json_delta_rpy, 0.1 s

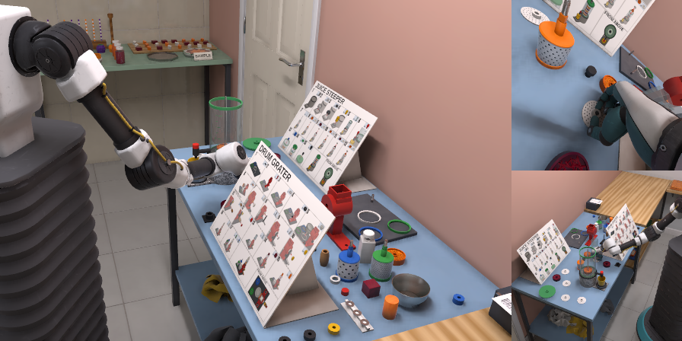R 424 -545 0, 0 0 -100, 50 -87 0, 6, tips 18 30 106, 19 57 108, 6 44 70, -10 40 62, -21 40 56. Base. Camera -923 -819 822, 87 19 -45, 24 -97 4

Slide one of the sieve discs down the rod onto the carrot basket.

{"arm": {"position": {"x": 2.0, "y": 1.1, "z": 12.0}, "grip": 0.00, "middle": {"middle_x": 0.0, "middle_y": 0.0, "middle_z": -1.2}, "ring": {"ring_x": 0.0, "ring_y": 0.0, "ring_z": -1.3}}}
